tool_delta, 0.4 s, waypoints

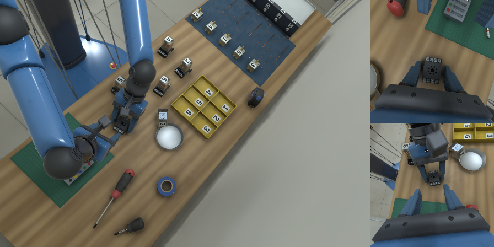R -76 739 205, 28 80 53, 89 0 -46, 55. L -36 829 265, -23 87 -44, -88 0 47, 56. Camera 847, 21 93 32, 98 -22 0

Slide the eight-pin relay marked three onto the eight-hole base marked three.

R501501502 L516478441504490492497
